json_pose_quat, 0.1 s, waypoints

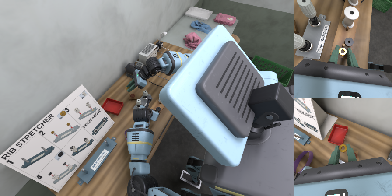R 625 -219 141, 58 38 -73, 55 -84 0, 23. L 452 -189 29, -8 -65 -75, -99 12 0, 23. Base. Camera 300 282 827, 23 -55 -80, -92 -39 0
{"right": {"position": [0.625, -0.219, 0.141], "rotation": [0.105, -0.890, -0.264, -0.355], "gripper": 0.023}, "left": {"position": [0.452, -0.189, 0.029], "rotation": [0.263, 0.622, -0.700, 0.231], "gripper": 0.023}, "base": [0.000, 0.000, 0.000]}

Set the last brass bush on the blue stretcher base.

{"right": {"position": [0.625, -0.218, 0.141], "rotation": [0.105, -0.890, -0.263, -0.356], "gripper": 0.017}, "left": {"position": [0.454, -0.187, 0.054], "rotation": [0.263, 0.623, -0.698, 0.235], "gripper": 0.018}}
